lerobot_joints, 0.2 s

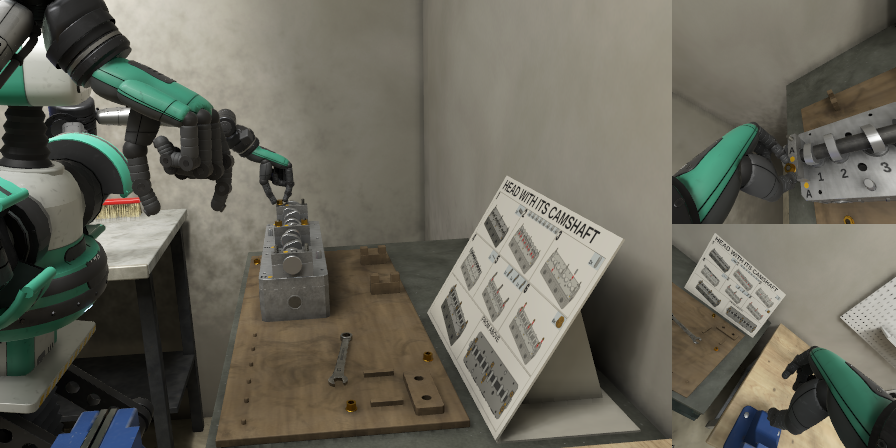R joints 108 86 -42 120 -81 108 -146, 347 -347 1215, 0 0 -100, 100 1 0, 30, tips 15 16 125, 15 78 126, 6 44 74, -10 40 66, -22 39 59. L joints 57 122 -53 111 97 -44 20, 401 564 1014, 4 1 -100, -94 -34 -5, 6, tips 16 -31 124, 16 -60 125, 7 -45 64, -10 -43 56, -22 -42 50. Torso joints 217. Base. Camera 461 -945 1341, 5 97 -26, 100 -6 -5
{"right_j1.pos": 108.2, "right_j2.pos": 86.5, "right_j3.pos": -42.3, "right_j4.pos": 119.8, "right_j5.pos": -81.1, "right_j6.pos": 108.0, "right_j7.pos": -146.4, "right_grip.pos": 32, "right_thumb_x.pos": 14.7, "right_thumb_y.pos": 15.5, "right_thumb_z.pos": 124.6, "right_index_x.pos": 15.0, "right_index_y.pos": 77.8, "right_index_z.pos": 125.7, "right_middle_x.pos": 6.2, "right_middle_y.pos": 43.7, "right_middle_z.pos": 73.9, "right_ring_x.pos": -9.8, "right_ring_y.pos": 40.2, "right_ring_z.pos": 65.8, "right_little_x.pos": -21.5, "right_little_y.pos": 39.2, "right_little_z.pos": 59.5, "left_j1.pos": 56.9, "left_j2.pos": 121.8, "left_j3.pos": -52.9, "left_j4.pos": 110.6, "left_j5.pos": 96.7, "left_j6.pos": -44.5, "left_j7.pos": 20.3, "left_grip.pos": 7, "left_thumb_x.pos": 16.0, "left_thumb_y.pos": -31.4, "left_thumb_z.pos": 124.2, "left_index_x.pos": 16.1, "left_index_y.pos": -60.5, "left_index_z.pos": 125.2, "left_middle_x.pos": 6.7, "left_middle_y.pos": -44.8, "left_middle_z.pos": 63.7, "left_ring_x.pos": -10.0, "left_ring_y.pos": -43.3, "left_ring_z.pos": 55.6, "left_little_x.pos": -22.0, "left_little_y.pos": -42.1, "left_little_z.pos": 50.4, "t1.pos": 217.5, "forward.pos": 0.0, "left.pos": 0.0, "turn_left.pos": 0.0}

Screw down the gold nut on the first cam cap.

{"right_j1.pos": 108.3, "right_j2.pos": 86.4, "right_j3.pos": -42.3, "right_j4.pos": 119.8, "right_j5.pos": -81.2, "right_j6.pos": 108.0, "right_j7.pos": -146.4, "right_grip.pos": 32, "right_thumb_x.pos": 14.7, "right_thumb_y.pos": 15.6, "right_thumb_z.pos": 124.6, "right_index_x.pos": 15.0, "right_index_y.pos": 77.8, "right_index_z.pos": 125.7, "right_middle_x.pos": 6.1, "right_middle_y.pos": 44.0, "right_middle_z.pos": 74.1, "right_ring_x.pos": -9.8, "right_ring_y.pos": 40.2, "right_ring_z.pos": 66.0, "right_little_x.pos": -21.4, "right_little_y.pos": 39.3, "right_little_z.pos": 59.5, "left_j1.pos": 47.2, "left_j2.pos": 123.2, "left_j3.pos": -44.5, "left_j4.pos": 115.8, "left_j5.pos": 78.8, "left_j6.pos": -52.0, "left_j7.pos": 58.3, "left_grip.pos": 6, "left_thumb_x.pos": 15.9, "left_thumb_y.pos": -31.7, "left_thumb_z.pos": 124.2, "left_index_x.pos": 15.8, "left_index_y.pos": -59.5, "left_index_z.pos": 124.9, "left_middle_x.pos": 6.6, "left_middle_y.pos": -44.8, "left_middle_z.pos": 63.2, "left_ring_x.pos": -10.3, "left_ring_y.pos": -42.7, "left_ring_z.pos": 55.8, "left_little_x.pos": -21.4, "left_little_y.pos": -41.6, "left_little_z.pos": 50.7, "t1.pos": 217.4, "forward.pos": -0.1, "left.pos": 0.0, "turn_left.pos": 0.0}
